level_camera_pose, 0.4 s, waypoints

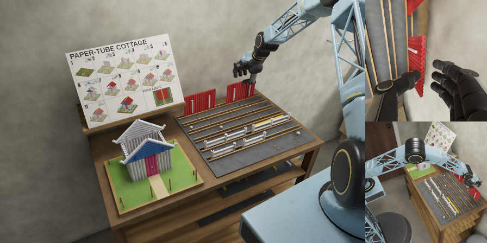R 295 705 1264, -21 87 45, -36 -50 79, 25, tips 0 -25 175, 30 23 178, 0 23 178, -30 23 178. Base. Camera 870, -2 62 79, 100 3 0
R574676566479587545464450579025t500500500i500500500m500500500r500500500 B500500500

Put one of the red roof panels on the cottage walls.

R574688566481589542464454581025r500499500
